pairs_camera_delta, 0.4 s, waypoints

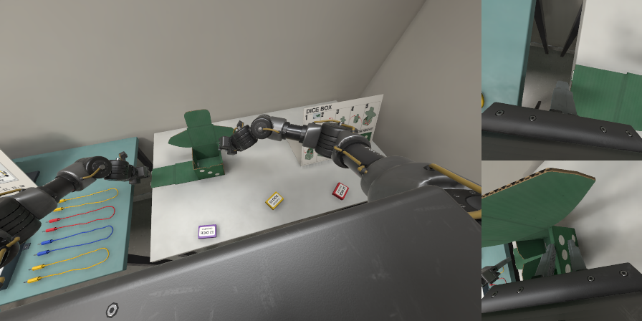R -82 -58 805, -48 14 87, 88 9 47, 25. L -477 77 833, -5 19 98, 98 -19 8, 0. Base. Camera 765, 0 -55 -84

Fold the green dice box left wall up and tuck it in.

R: position x=+0 y=+5 z=+8 rotation rx=-0.4 ry=+0.9 rz=-0.7 grip=-1 | L: position x=+2 y=+6 z=+6 rotation rx=+0.0 ry=-0.3 rz=-0.4 | base forward=+0 left=+0 turn_left=+0.0
